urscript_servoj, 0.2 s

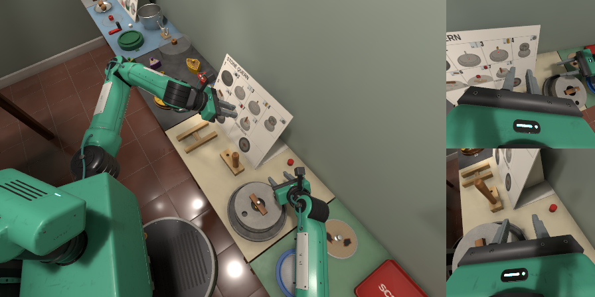R joints 86 26 -88 87 -62 47 -42, 637 70 133, -1 77 -63, 100 1 0, 50. L joints 94 73 -70 133 -114 74 54, 548 299 293, 78 -12 -62, -15 -99 0, 24. Torso joints 517. Base. Camera 393 -179 924, 10 48 -87, 94 -32 -7
servoj([1.5006, 0.4488, -1.5438, 1.5128, -1.0836, 0.8290, -0.7410]) # right
rq_move(139) # right
servoj([1.6375, 1.2802, -1.2177, 2.3241, -1.9870, 1.2910, 0.9343]) # left
rq_move(200) # left
set_torso([0.517])
set_base([0.000, 0.000, 0.0000])

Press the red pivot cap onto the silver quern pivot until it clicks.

servoj([1.4710, 0.3686, -1.5668, 1.3936, -1.1422, 0.7155, -0.6734]) # right
servoj([1.6373, 1.2807, -1.2176, 2.3242, -1.9867, 1.2901, 0.9340]) # left
set_base([0.000, 0.000, 0.0002])
